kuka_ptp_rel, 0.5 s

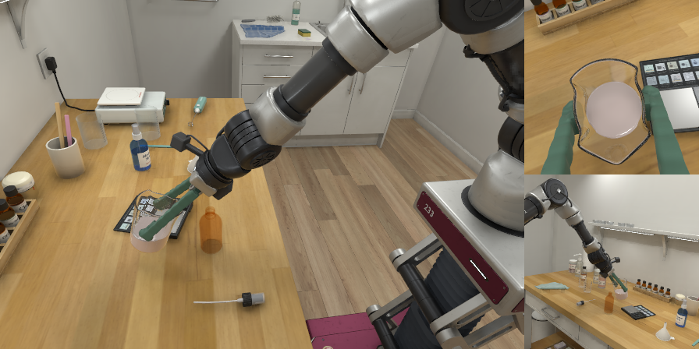R joints -10 47 -19 99 -27 -10 -138, 758 -61 116, 68 -13 -72, -19 -98 0, 69. Torso joints 295. Camera 656 421 567, -17 -79 -59, -99 16 6

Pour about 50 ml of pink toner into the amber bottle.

PTP_REL {A1 -12.73, A2 7.19, A3 -16.85, A4 10.99, A5 20.83, A6 -24.60, A7 -4.32}
GRIP(60.0)
SET_torso({t1 0.9})
